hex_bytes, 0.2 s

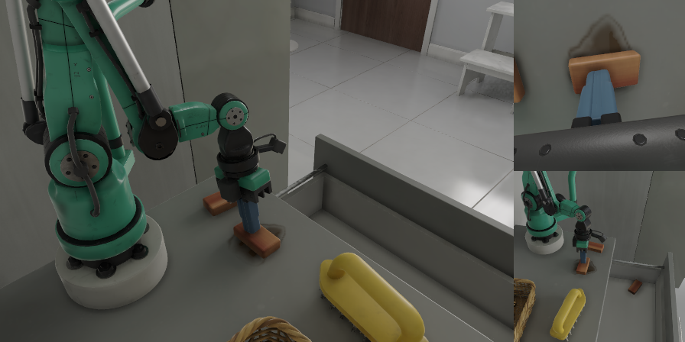R -23 442 465, 12 99 -12, 73 -17 -66, 0. Camera 473, -2 60 80, 100 3 0

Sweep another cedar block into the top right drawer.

81980381780481C805FFF
